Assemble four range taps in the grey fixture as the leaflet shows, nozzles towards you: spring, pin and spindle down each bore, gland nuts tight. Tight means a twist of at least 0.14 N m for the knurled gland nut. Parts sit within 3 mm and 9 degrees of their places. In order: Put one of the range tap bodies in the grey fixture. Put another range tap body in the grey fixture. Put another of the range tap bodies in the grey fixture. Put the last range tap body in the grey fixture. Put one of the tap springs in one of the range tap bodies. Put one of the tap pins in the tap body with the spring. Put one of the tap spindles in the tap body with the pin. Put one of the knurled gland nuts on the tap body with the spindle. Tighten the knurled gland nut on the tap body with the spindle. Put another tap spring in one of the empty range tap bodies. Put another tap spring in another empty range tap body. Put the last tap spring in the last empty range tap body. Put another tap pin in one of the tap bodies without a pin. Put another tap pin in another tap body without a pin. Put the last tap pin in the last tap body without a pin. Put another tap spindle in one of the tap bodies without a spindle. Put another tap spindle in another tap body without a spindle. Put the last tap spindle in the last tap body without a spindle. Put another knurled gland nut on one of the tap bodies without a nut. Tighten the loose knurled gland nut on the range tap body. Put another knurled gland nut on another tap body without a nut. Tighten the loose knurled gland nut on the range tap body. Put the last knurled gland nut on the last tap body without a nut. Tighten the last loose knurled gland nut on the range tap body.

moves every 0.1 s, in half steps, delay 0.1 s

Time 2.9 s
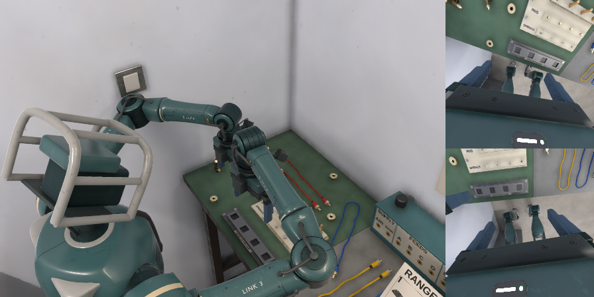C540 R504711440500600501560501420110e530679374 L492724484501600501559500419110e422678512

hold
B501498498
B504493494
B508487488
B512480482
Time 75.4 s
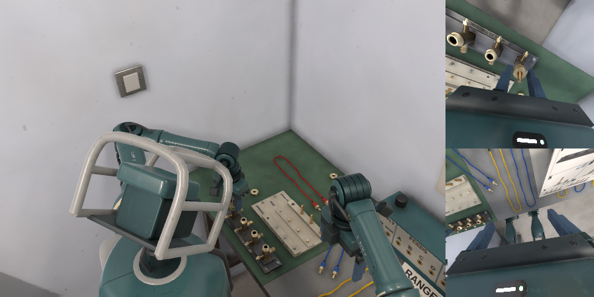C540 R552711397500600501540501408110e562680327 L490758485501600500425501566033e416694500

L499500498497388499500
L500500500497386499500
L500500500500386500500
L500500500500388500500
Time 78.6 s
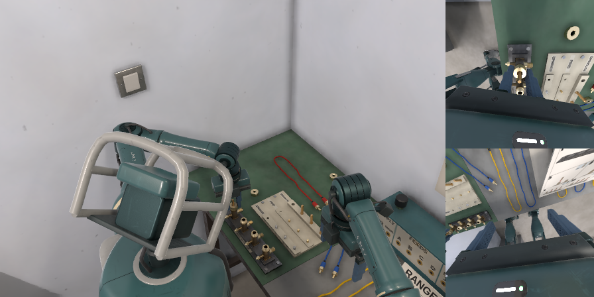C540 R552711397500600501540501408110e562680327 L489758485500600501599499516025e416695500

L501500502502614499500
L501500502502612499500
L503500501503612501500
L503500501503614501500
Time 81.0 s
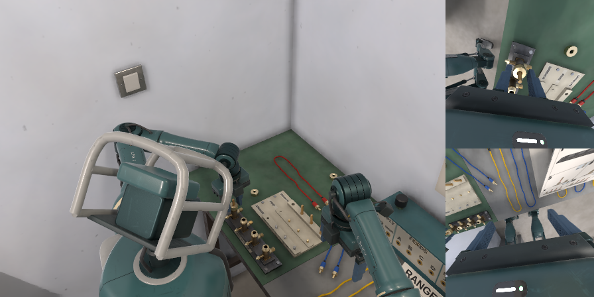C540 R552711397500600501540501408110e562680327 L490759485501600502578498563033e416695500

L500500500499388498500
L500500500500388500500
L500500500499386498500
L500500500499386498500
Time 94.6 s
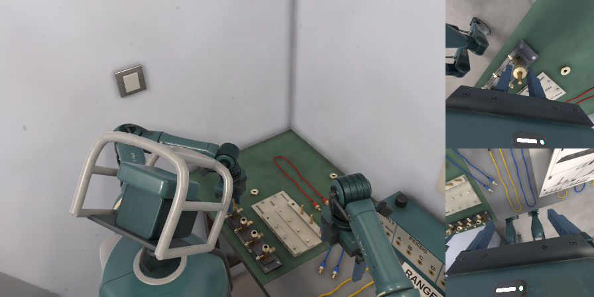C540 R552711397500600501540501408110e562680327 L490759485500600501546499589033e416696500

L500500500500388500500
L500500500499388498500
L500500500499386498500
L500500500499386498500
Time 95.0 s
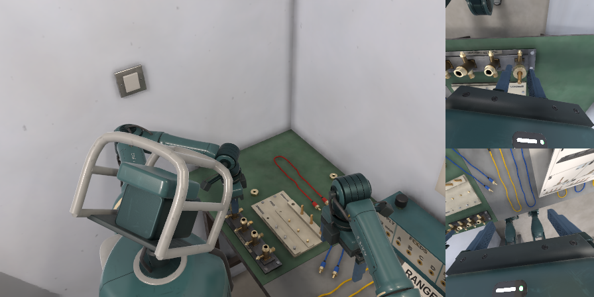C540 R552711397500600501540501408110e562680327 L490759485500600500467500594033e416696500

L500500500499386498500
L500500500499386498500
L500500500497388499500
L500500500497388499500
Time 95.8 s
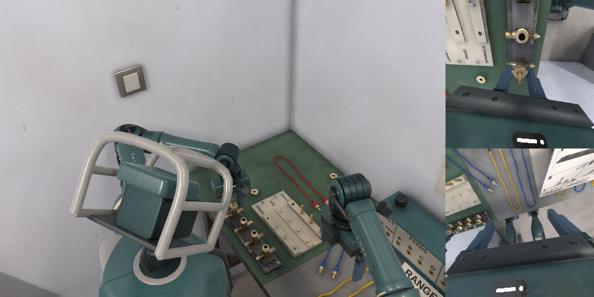C540 R552711397500600501540501408110e562680327 L490759485502600500408502460033e416696500

L500500500499394498500
L500500500497434499500
L500500500498474501500
L500500500500496500500
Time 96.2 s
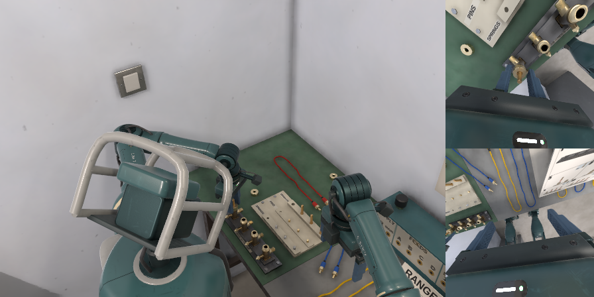C540 R552711397500600501540501408110e562680327 L490759485502600500447501415033e416696500

L500500500
hold
L500500500500508500481
L500500500500546500500
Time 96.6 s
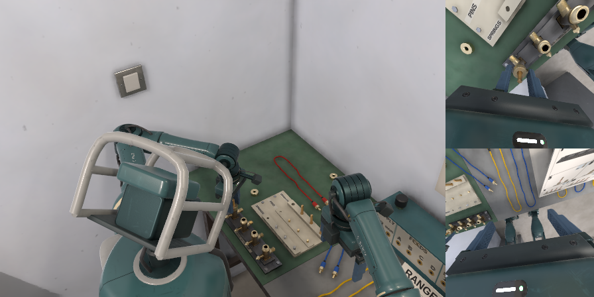C540 R552711397500600501540501408110e562680327 L490759485502600501447502415032e416696500

L500500500501586502500
L500500500501608502500
L500500500503612501500
L500500500503614501500
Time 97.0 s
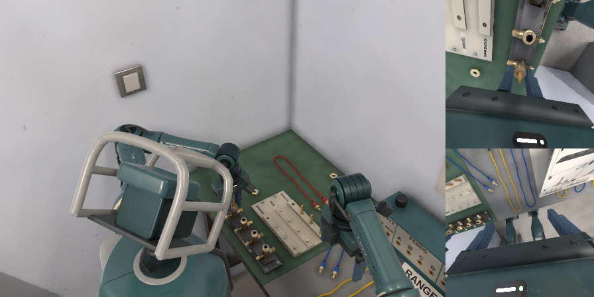C540 R552711397500600501540501408110e562680327 L490759485502600500408501461025e416696500

L500500500503614501500
L501500502501612502500
L499500503501614502500
L498500501503614501500
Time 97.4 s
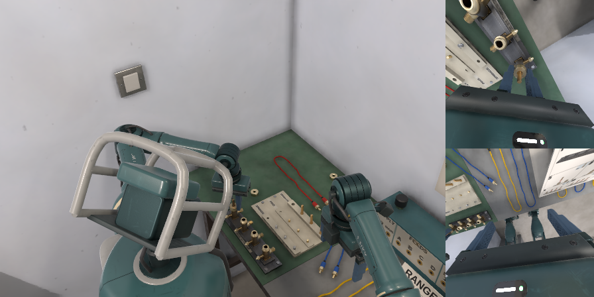C540 R552711397500600501540501408110e562680327 L490759485501600499409501541025e416696500

L500500500503614501500
L500500500503614501500
L499500503503612501500
L499500503503612501500
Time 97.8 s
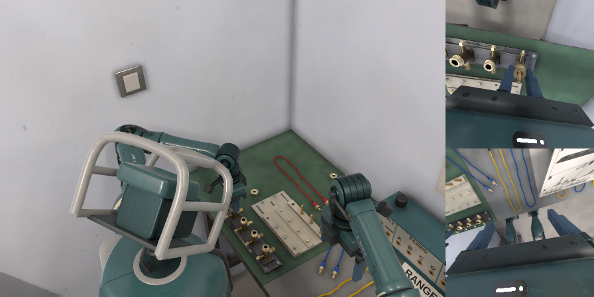C540 R552711397500600501540501408110e562680327 L490759484500600500468500595025e416697500

L499500503503614501500
L499500503503614501500
L501500502503612501500
L501500502503612501500
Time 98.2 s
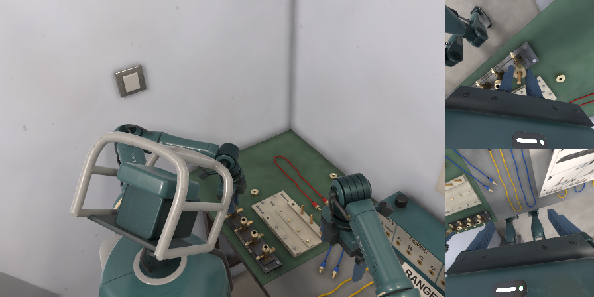C540 R552711397500600501540501408110e562680327 L490759484500600500547500588025e416696500

L501500502503614501500
L501500502502614499500
L501500502502614499500
L501500502502612499500
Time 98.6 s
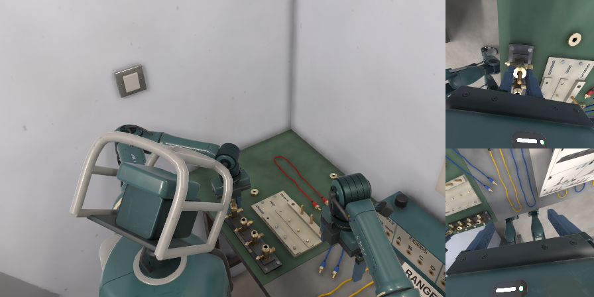C540 R552711397500600501540501408110e562680327 L489759485500600501597499526025e416697500

L501500502502612499500
L501500502502614499500
L501500502503610501500
L500500500500482500500
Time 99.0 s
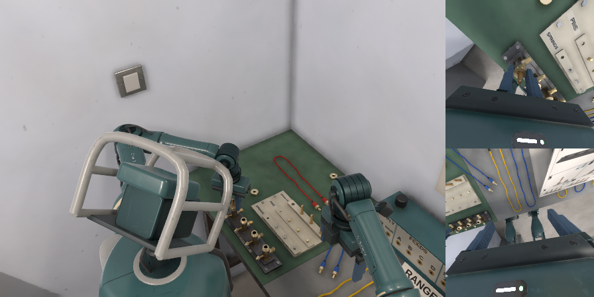C540 R552711397500600501540501408110e562680327 L489759485502600502585499448026e416696500

hold
hold
hold
hold
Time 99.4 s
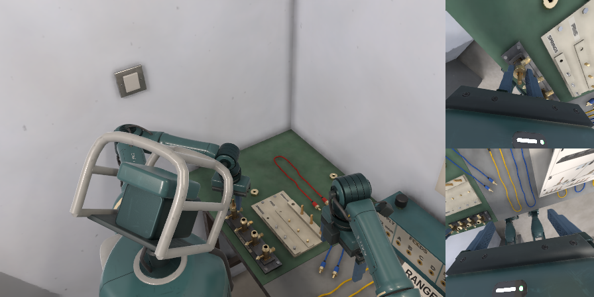C540 R552711397500600501540501408110e562680327 L489759485501600502593499464025e416696500

L499500498498526501500
L499500498498550501500
L499500498500540500500
hold
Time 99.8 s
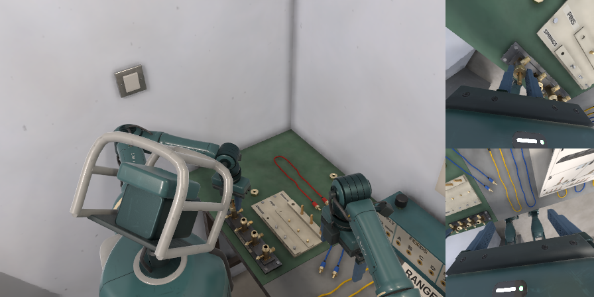C540 R552711397500600501540501408110e562680327 L489759485501600501584499445025e416696500

hold
L500500500500540500500
L500500500501572502500
L500500500501558502500
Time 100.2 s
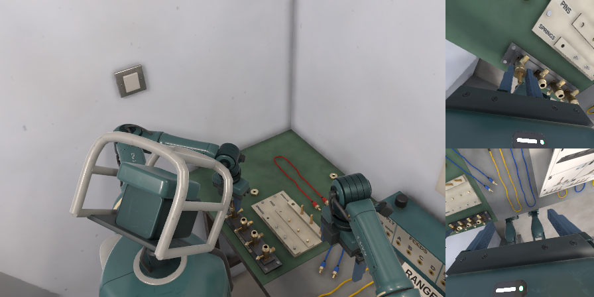C540 R552711397500600501540501408110e562680327 L489759485502600501571499429025e416696500

hold
L500500500500508500500
hold
hold
L500500500500504500515
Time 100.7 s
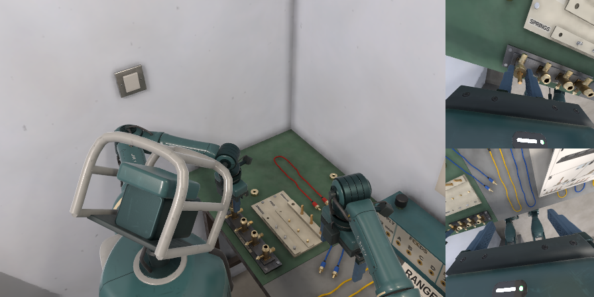C540 R552711397500600501540501408110e562680327 L489759485501600501558500419025e416697500

L500500500500504500508
hold
hold
hold
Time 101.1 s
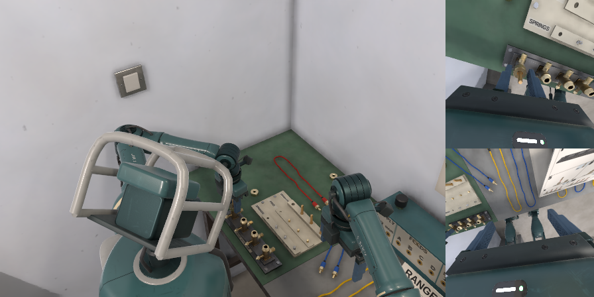C540 R552711397500600501540501408110e562680327 L489759485501600501557500418033e416697500

hold
L500494500
L498468501
L501442502
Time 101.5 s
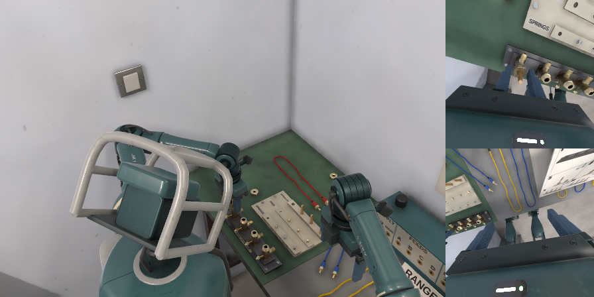C540 R552711397500600501540501408110e562680327 L489758485501600501557500418033e416696500

L504428500
L511434495500502500487
L532468487
L557506478498504501500
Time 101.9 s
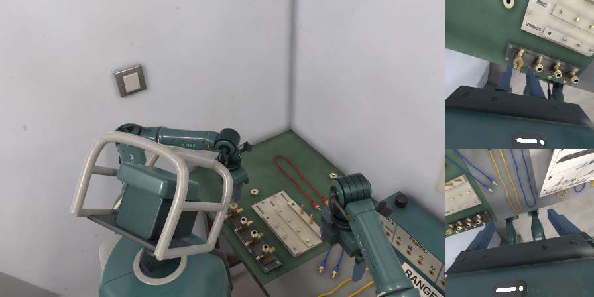C540 R552711397500600501540501408110e562680327 L491745485502600501556500417026e417696500

L575532469498506501500
L580542466498508501500e597570496
L581548463500508500500e591534495
L580548466500508500500e584530490
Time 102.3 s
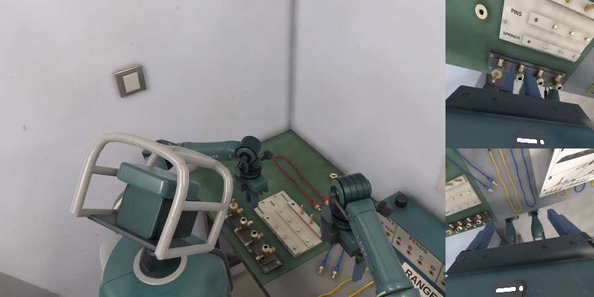C540 R552711397500600501540501408110e562680327 L507751478501600500552499415020e435715501

L574548470500506500500
L562546475500504500500
L542542483
L520536490499502498500
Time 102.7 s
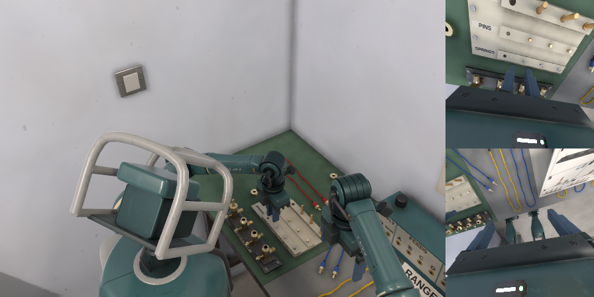C540 R552711397500600501540501408110e562680327 L521761472500600500549500413020e451721498

L505524497
hold
L500500500502500499500
hold
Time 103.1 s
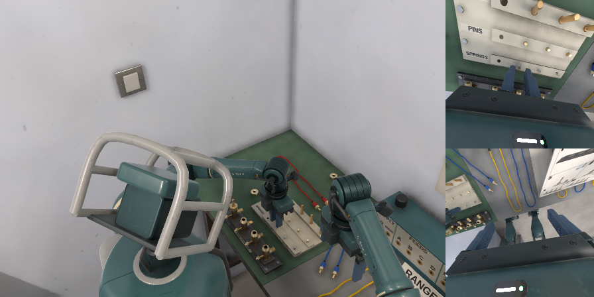C540 R552711397500600501540501408110e562680327 L522765472501600499548499412020e453724496

hold
L499508503
L499518503
L498524501
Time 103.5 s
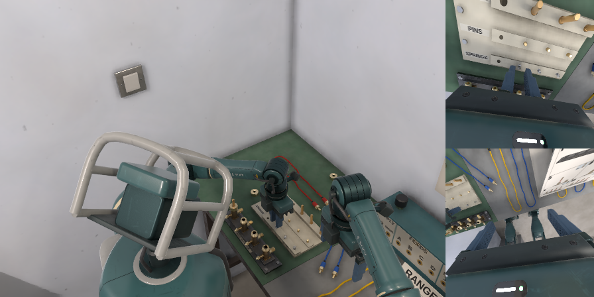C540 R552711397500600501540501408110e562680327 L522766472501600500548500412020e453724496

L500522500
L500516500
L500508500
L500504500
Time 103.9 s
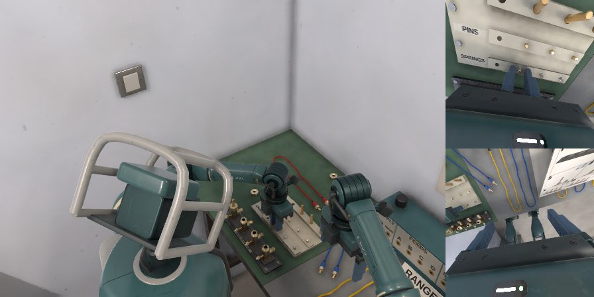C540 R552711397500600501540501408110e562680327 L522770472501600500548500412020e452725496

hold
L500500500500500500480
hold
hold
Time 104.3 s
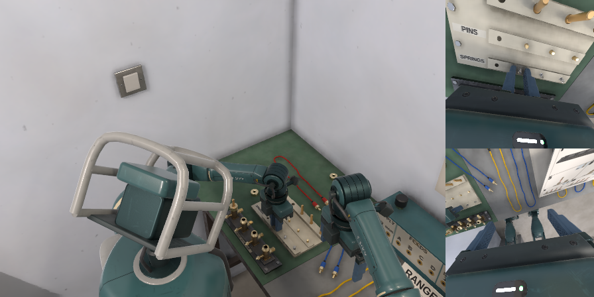C540 R552711397500600501540501408110e562680327 L522770472501600500548500412013e452725496

hold
hold
hold
L500494500
L500480500
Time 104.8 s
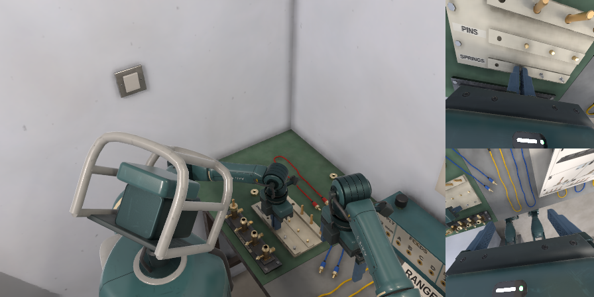C540 R552711397500600501540501408110e562680327 L522770472501600500548500412005e452725496

L488462500
L469448500
L447444498
L426446499
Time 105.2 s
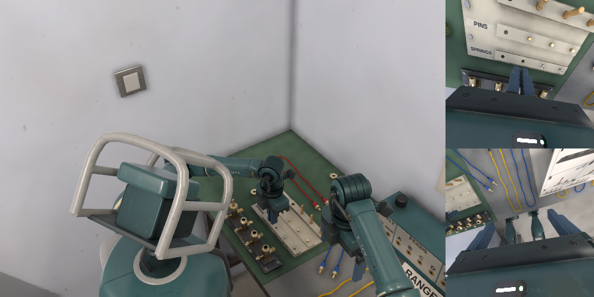C540 R552711397500600501540501408110e562680327 L518762472501600500548500412005e450722497

L416454498
L416462498
L432478498499500503500
L454498498
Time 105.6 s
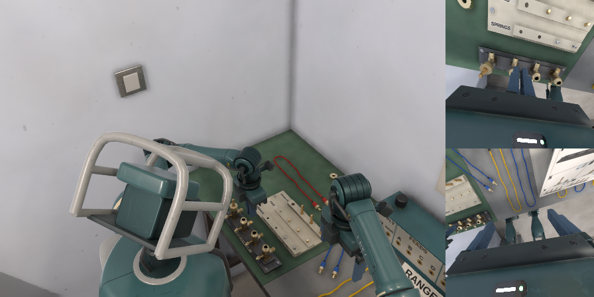C540 R552711397500600501540501408110e562680327 L502752472501600500548500412005e436713501

L474508500
hold
L498502501
hold
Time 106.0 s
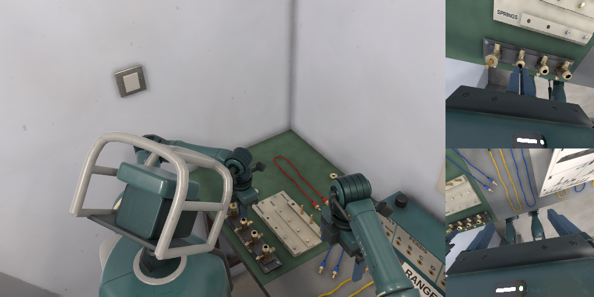C540 R552711397500600501540501408110e562680327 L497753471500600500548500412005e429708501

hold
L500504500
L502508499
L502510499
L502510499
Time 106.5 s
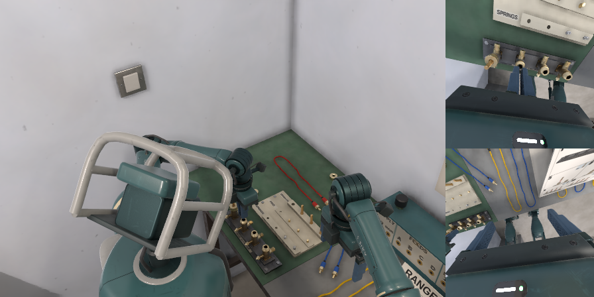C540 R552711397500600501540501408110e562680327 L497754471500600500548500412005e429709501

L500510500
L500510500
L500510500
L500508500
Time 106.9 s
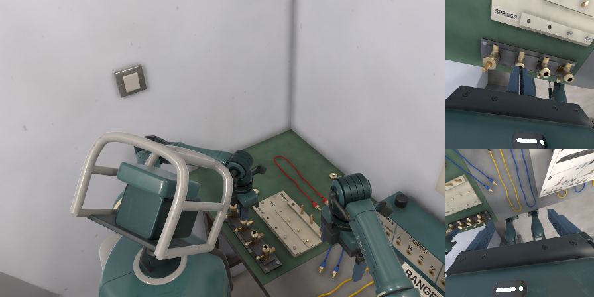C540 R552711397500600501540501408110e562680327 L497756471500600500548500412005e429709501

L500506500
L500504500
hold
hold
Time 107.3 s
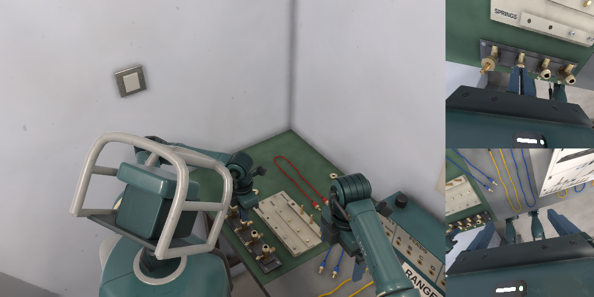C540 R552711397500600501540501408110e562680327 L497757471500600500548500412005e429709501

hold
L500500500500500500514
L500500500500500500509
hold
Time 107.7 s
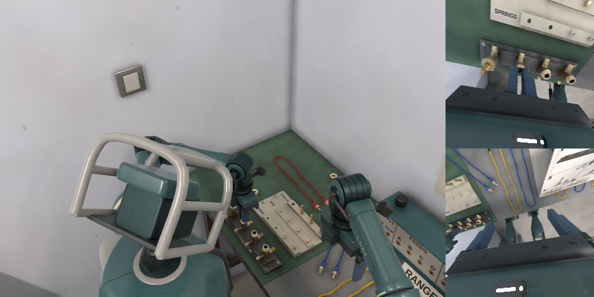C540 R552711397500600501540501408110e562680327 L497758471500600500548500412014e429710501

hold
hold
hold
hold
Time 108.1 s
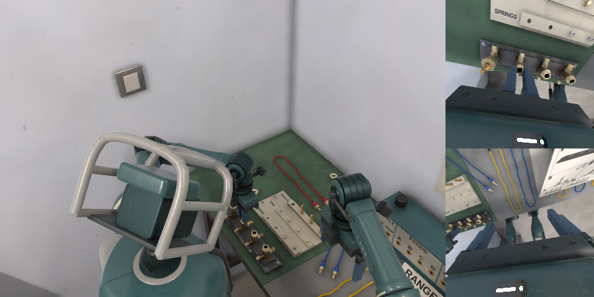C540 R552711397500600501540501408110e562680327 L497758471500600500548500412014e429710501

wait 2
L500498500
L508492497500500500506
L519482493
L541484486
L567498479
